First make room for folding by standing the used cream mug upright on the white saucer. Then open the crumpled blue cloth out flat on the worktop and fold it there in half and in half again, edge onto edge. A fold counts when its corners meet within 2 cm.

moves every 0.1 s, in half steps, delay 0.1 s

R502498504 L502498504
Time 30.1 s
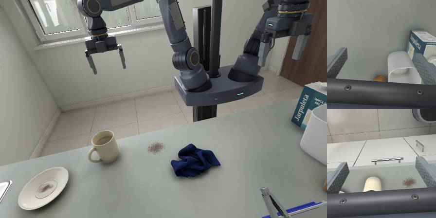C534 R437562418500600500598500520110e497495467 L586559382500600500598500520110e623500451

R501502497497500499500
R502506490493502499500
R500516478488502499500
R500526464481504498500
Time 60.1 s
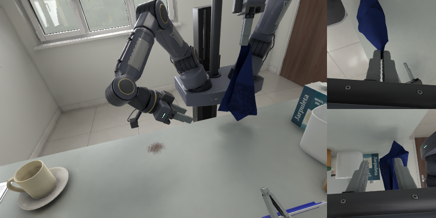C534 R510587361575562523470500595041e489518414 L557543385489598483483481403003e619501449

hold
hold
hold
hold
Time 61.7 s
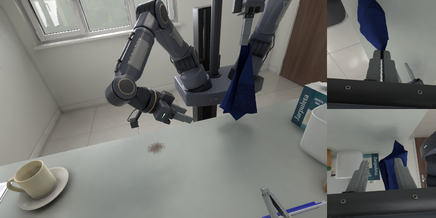C534 R510587361575562523470500595041e489518414 L557543385490598483483481403003e619501449

hold
hold
hold
hold
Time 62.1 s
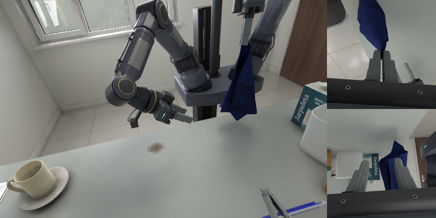C534 R510587361575562523470500595041e489518414 L557543385490598483483481403003e619501449

hold
hold
hold
hold
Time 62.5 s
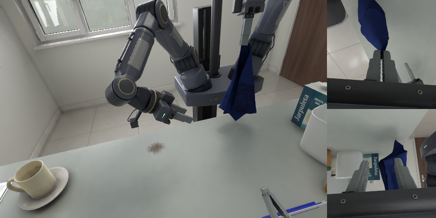C534 R510587361575562523470500595041e489518414 L557543385490598483483481403003e619501449

hold
hold
hold
hold
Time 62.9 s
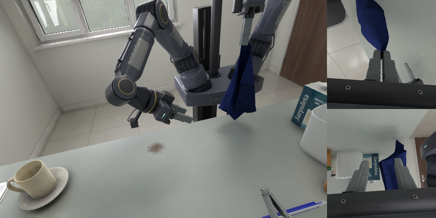C534 R510587361575562523470500595041e489518414 L557543385490598483483481403003e619501449

R513500505501496497500
R527504509504492494500
R551508513505488488500
R569510517506486486497
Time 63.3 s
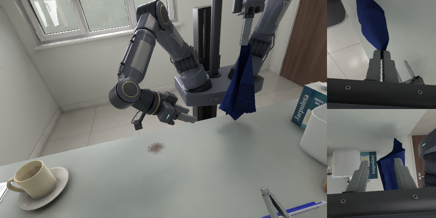C534 R516589362577557529465500594041e489519413 L557543385490598483483481403003e619501449

R581512520507482483500
R583514519507480483500
R582516522507482483500e526522467 L501498502
R576516523506484486500
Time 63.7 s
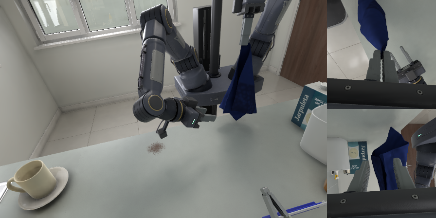C534 R533592365578546542453500588038e493523407 L557543385490598483483481403003e619501449

R566516525504488489500
R555518526504494494500
R544518525501498497497
R538516523
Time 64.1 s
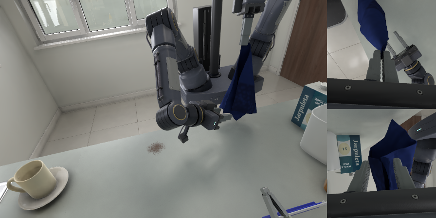C534 R545596370578540548448500585038e497524404 L557543385490598483483481403003e619501449

R529512519
R518506513
R508502507
hold
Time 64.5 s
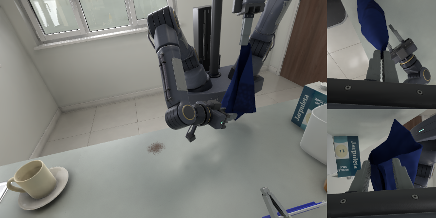C534 R549598373578540548448500585035e498523404 L557543385490598483483481403003e619501449

hold
R501498502501500502497
hold
R501498502500500500497
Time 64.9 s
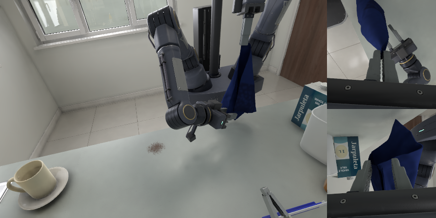C534 R549598373578540548448500585032e498523404 L557543385490598483483481403003e619501448

hold
R501500502500500500497
hold
R502498504500500500497
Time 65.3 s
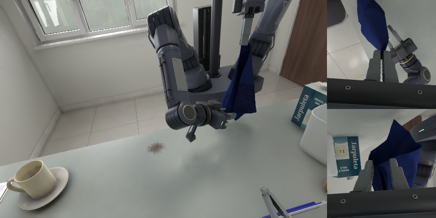C534 R549598373578540548448500585026e498524404 L557543385490598483483481403003e619501448

hold
R501498502498500501497
hold
hold
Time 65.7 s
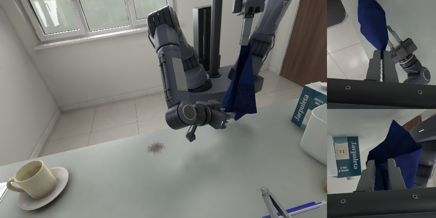C534 R549598373578541548448500585020e498523404 L557543385490598483483481403003e619501448

hold
R502498504500500500497
hold
R501498502500500500497
hold
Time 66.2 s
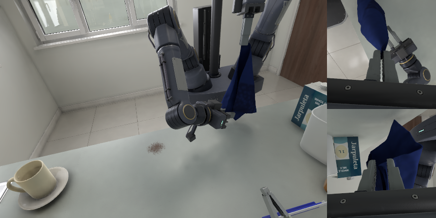C534 R549598373578541548448500585014e498523404 L557543385490598483483481403003e619501448

R501500502500500500497
hold
R502498504500500500497
hold
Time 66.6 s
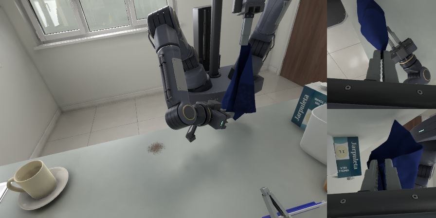C534 R549598373578540548448500585006e498524404 L557543385490598483483481403003e619501448

R504498503500500500497
hold
R501498502500500500504
hold
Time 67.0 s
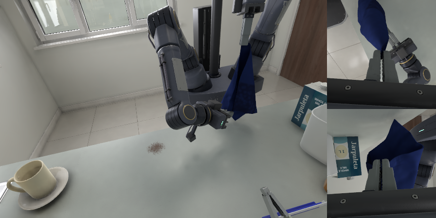C534 R549598373578540548448500585002e498524404 L557543385490598483483481403003e619501448

R501498502500500500497
hold
hold
R502498504498500501506
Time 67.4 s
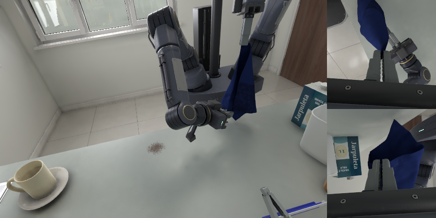C534 R549598373578540548448500585002e498524404 L557543385490598483483481403003e619501448

hold
hold
R501500502
hold
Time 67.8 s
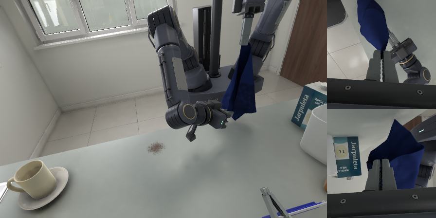C534 R549598373578541548448500585002e498523404 L557543385490598483483481403003e619501448

hold
hold
hold
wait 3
R490494503499502503500 L500500504
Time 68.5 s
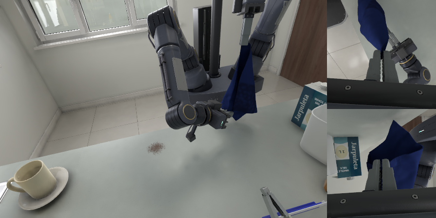C534 R549598373578541548448500585002e498523404 L557543385490598483483481403003e619501448

R477488503498504505500 L498504505501496502500
R457482503494506510500 L494506510503490501500
R438476506490506516500 L491510513505486502500
R420466511488510521500 L487516518507482501500
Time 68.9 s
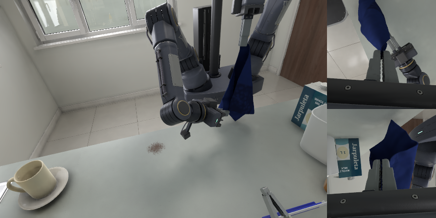C534 R542596373577546544451500587002e495518410 L556544386490598484488483402003e618501449

R410462516487514527500e489446568 L485522523509478500500
R410460525487516531500 L483524529512476496500
R410460531485518537500 L480526532513474496500
R411460537485520541500 L479530535513472496500
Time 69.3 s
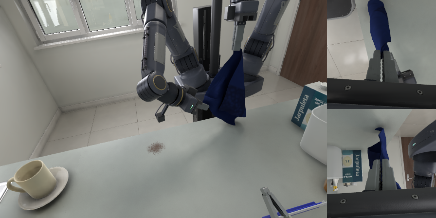C534 R523588377570565530460499592002e493506427 L552549391494599490504490401003e614501448

R412456544486520543500 L479532539514470493500
R421454548486518545500 L479530544513470494500
R427452552486518545500 L478530546510470497500
R435450557487518546500 L480528550506468499500
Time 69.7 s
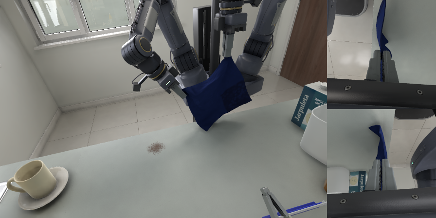C534 R505579386548587513475499597002e492497453 L548556399499600498526499403003e610501448

R443448560490514547500 L481526552504468500500
R452452555492512542500 L484522548502472499500
R461458548495510534500 L487518542500478500500
R473470536497508526500 L491512531500484500500
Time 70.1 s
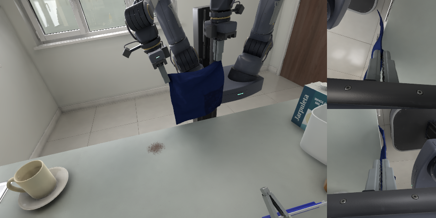C534 R493569398520598502486500599002e491497475 L544561409500600501546501411003e609499452

R484480521497504517500 L495506521500488500500
R494490510499502507500 L498502510
L500500504
hold
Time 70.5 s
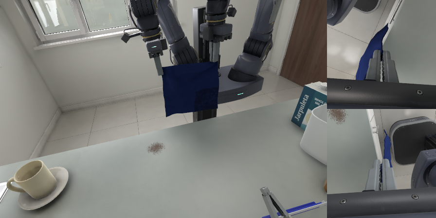C534 R489565402509600501489500599002e490498479 L542563412500600501552501415003e609499453

hold
hold
hold
R504500503
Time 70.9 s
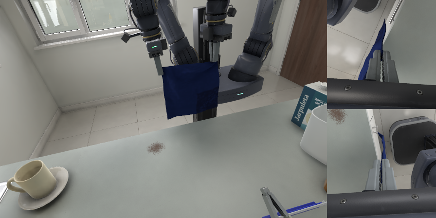C534 R490565402509600501489500599002e490498479 L542563412500600501552501415003e609499453

hold
R504498503
hold
hold
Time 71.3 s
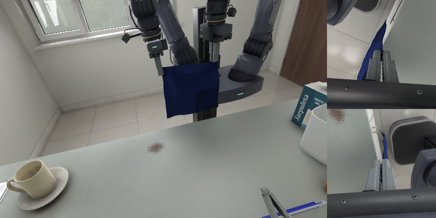C534 R490566402509600501488500599002e490498479 L542563412500600501552501415003e609499453

hold
hold
hold
hold
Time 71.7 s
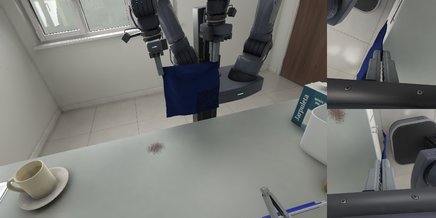C534 R490566402509600501488500599002e490498479 L542563412500600501552501415003e609499453

hold
hold
hold
hold
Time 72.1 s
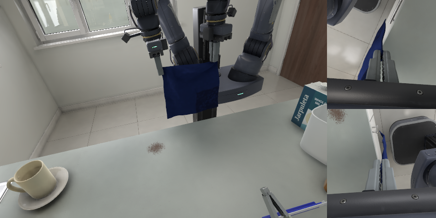C534 R490566402509600501488500599002e490498479 L542563412500600501552501415003e609499453

hold
hold
hold
hold
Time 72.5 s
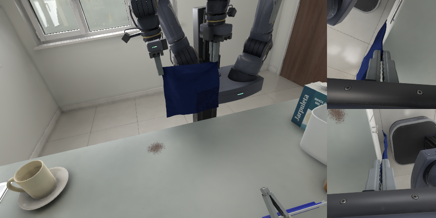C534 R490566402509600501488500599002e490498479 L542563412500600501552501415003e609499453

hold
hold
hold
hold
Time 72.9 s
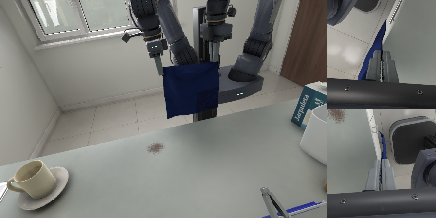C534 R490566402509600501488500599002e490498479 L542563412500600501552501415003e609499453

hold
hold
hold
hold
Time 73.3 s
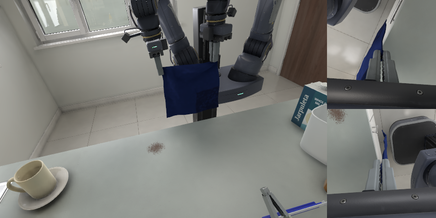C534 R490566402509600501488500599002e490498479 L542563412500600501552501415003e609499453

hold
hold
hold
hold
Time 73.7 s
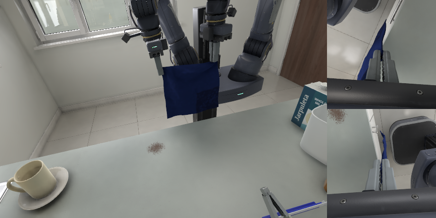C534 R490566402509600501488500599002e490498479 L542563412500600501552501415003e609499453

R501510502501500502500 L501510502
R498526501499500503500 L498526501e502504490
R497548499498500505500 L497548499
R495568498499500507500 L496568497
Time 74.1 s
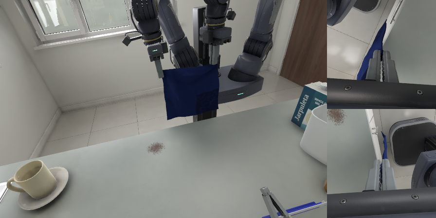C534 R489571401507600501488500599002e490497478 L542568412500600501552501415003e608500452

R493584495499500507500 L495586494
R493594490499500507500 L495596489
R498588479497500508500 L497590477498496501500
R505578464 L505580460498494501500
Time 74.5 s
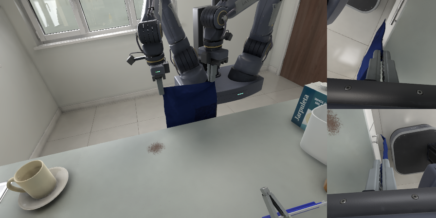C534 R488591398502600501488500599002e491496468 L540588409500600501553500415003e604503446

R509560446497500504500 L512564438501492502500
R514550430499500503500 L516554420501490502500
R518538420 L519544412498488501500
R520534414 L523540406496486500500
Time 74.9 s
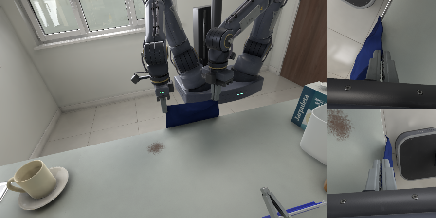C534 R490602384500600501488499599002e493498448 L543600393500600501559501419003e601511436

R520530414 L523534406495486503500
R520528414 L523532406491488504500
R520524414 L523528406489488505500
R519520417 L520524410486488507500
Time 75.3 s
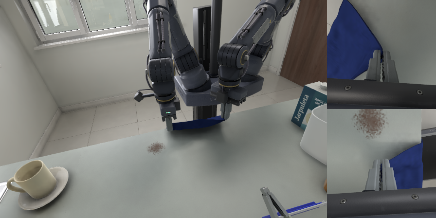C534 R494609365500600501488499599002e496504429 L547608372497600496566499425003e600520427

R519518417 L520522410485488510500
R520518419 L520522414485488510500
R520520423 L520524419486488512500
R517522431 L517526427485488514500
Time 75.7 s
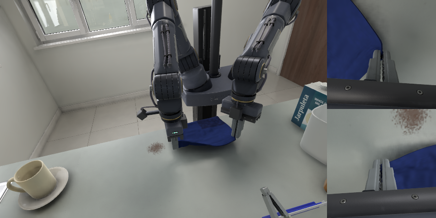C534 R498614347500600501488500599002e499513414 L551613353491599485573497431003e601527420

R516522434 L518526433486488516500
R515522437 L516526438486490516500
R513520445 L513522445487490515500
R510518457 L511520454488492512500
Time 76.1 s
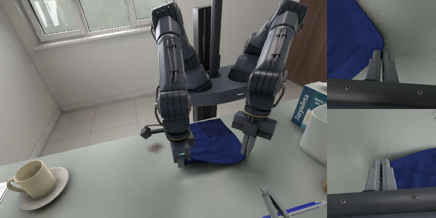C534 R501619333500600500488500599002e502523403 L554619339481595475578499438003e605534415

R508512471 L509512469491494509500
R506506481 L507508483495496507500
L504500494
R502498499
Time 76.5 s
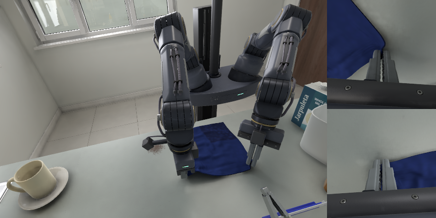C534 R502621328500600500488500599002e503528399 L555621334477593471580501440003e607536413

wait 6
R501498502500500500510 L501498502500500500513
R501498502500500500509
hold
hold
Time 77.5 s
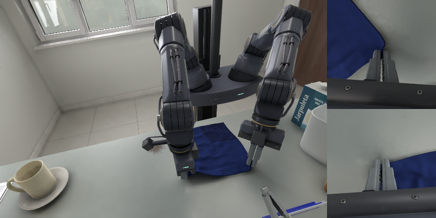C534 R502621328500600500488500599011e503528399 L555621334477593471580501440004e607536413

hold
hold
R501498502500500500513 L502498504498500501520
L504498503
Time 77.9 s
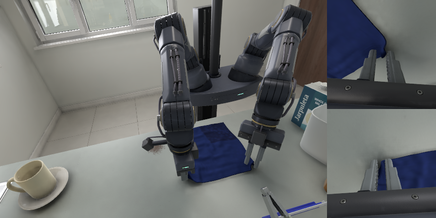C534 R502621328501600500488500599011e503528399 L555621334477593471580501440023e607536413

R504500498 L505498502
R504502491 L506498499
R505504479 L506494499
R503504465 L504490500
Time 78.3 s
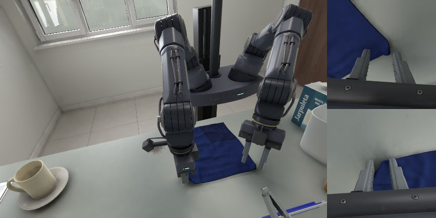C534 R502621327501600500488500599024e503530397 L556621334477593470580500440036e607536413

R504496462498504501500 L504484500
R504482471498508501500 L503478501
R504474485498524501500 L501478502
R504478498497548499500 L499486503500498500500
